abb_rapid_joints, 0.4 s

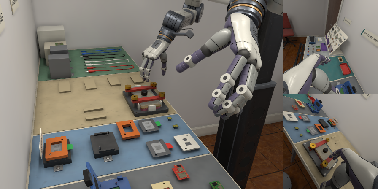R joints -24 31 -36 133 -10 -62 30, 278 -110 82, 0 0 -100, 94 34 0, 81, tips 16 -1 125, 24 94 126, 6 95 125, -10 40 66, -21 39 59. L joints -20 64 8 138 14 -88 142, 447 428 306, 70 -12 -70, -3 -99 13, 96, tips 15 12 123, 21 -106 124, 4 -106 125, -13 -107 122, -28 -104 102. Torso joints 900. Base. Camera 674 749 480, -33 -83 -46, -93 36 3
T_ROB_R: MoveAbsJ [-24.4,30.9,-36.2,132.7,-10.1,-61.9,30.3], vmax, fine, tool0;
T_ROB_R: g_MoveTo 80.8;
T_ROB_R: Set_thumb [15.5,-1.3,124.6];
T_ROB_R: Set_index [23.7,93.7,125.8];
T_ROB_R: Set_middle [6.1,95.2,125.5];
T_ROB_R: Set_ring [-9.8,39.9,65.7];
T_ROB_R: Set_little [-21.4,38.7,59.4];
T_ROB_L: MoveAbsJ [-19.6,63.8,8.1,137.6,14.5,-88.5,142.0], vmax, fine, tool0;
T_ROB_L: g_MoveTo 96.0;
T_ROB_L: Set_thumb [15.0,12.0,123.1];
T_ROB_L: Set_index [21.1,-105.6,124.2];
T_ROB_L: Set_middle [4.0,-106.2,125.3];
T_ROB_L: Set_ring [-12.6,-106.9,121.5];
T_ROB_L: Set_little [-28.2,-104.4,102.2];
Set_torso [900.2];
Set_base [0.0,0.0,0.0];

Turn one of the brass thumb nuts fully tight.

T_ROB_R: MoveAbsJ [-11.4,44.4,-43.7,130.7,13.5,-53.1,12.3], vmax, fine, tool0;
T_ROB_R: g_MoveTo 46.6;
T_ROB_R: Set_thumb [15.3,18.2,124.5];
T_ROB_R: Set_index [23.8,77.8,125.8];
T_ROB_R: Set_middle [6.0,76.2,125.6];
T_ROB_R: Set_ring [-9.9,40.0,65.4];
T_ROB_R: Set_little [-20.8,38.8,58.6];
T_ROB_L: MoveAbsJ [-19.8,63.7,8.3,137.6,14.5,-88.4,142.0], vmax, fine, tool0;
Set_base [0.0,-0.1,0.0];
